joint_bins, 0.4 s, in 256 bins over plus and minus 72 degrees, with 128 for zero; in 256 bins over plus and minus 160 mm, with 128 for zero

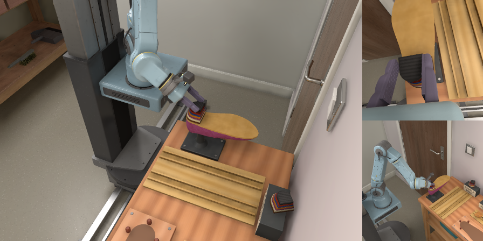R joints 39 15 -21 131 77 57 30, 407 -294 1007, 81 1 -59, 1 -100 -1, 35. Torso joints 468. Base. Camera 630 -936 1635, -27 65 -71, 92 39 1

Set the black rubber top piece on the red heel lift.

129 130 128 129 131 130 123 88 128 128 128 128
